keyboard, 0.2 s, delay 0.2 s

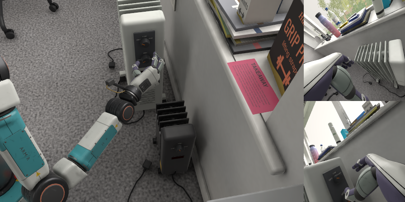R -23 727 697, -2 19 98, 91 -41 10, 59, tips 15 11 122, 23 84 123, 6 85 123, -9 32 78, -18 32 70. L -247 488 883, 0 100 0, -57 0 -82, 93, tips 15 10 122, 21 -103 119, 4 -105 123, -13 -106 119, -28 -102 98. Camera 1275, -1 82 58, 100 1 0

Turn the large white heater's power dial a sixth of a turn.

R> r2 w14 i4 q3 l5 x1
